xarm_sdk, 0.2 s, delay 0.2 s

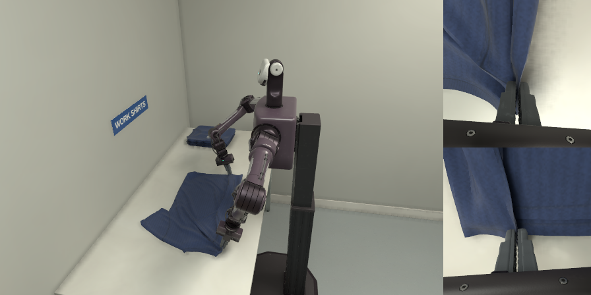R 341 -335 825, -31 0 -95, 95 -1 -31, 2. L 245 296 829, 34 0 -94, -94 1 -34, 4. Base. Camera -23 1327 1909, 21 -86 -47, -97 -22 -4
right.set_servo_cartesian([340.8, -335.2, 825.1, -162.2, 0.1, 89.6])
right.set_gripper_position(16)
left.set_servo_cartesian([244.9, 296.4, 829.5, -160.4, 0.2, -90.6])
left.set_gripper_position(28)
base.move(0.0, 0.0, 0.0)

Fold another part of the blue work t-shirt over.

right.set_servo_cartesian([339.7, -335.9, 824.2, -162.2, 0.2, 89.6])
right.set_gripper_position(0)
left.set_servo_cartesian([238.3, 296.9, 827.8, -159.0, 0.3, -90.4])
left.set_gripper_position(1)
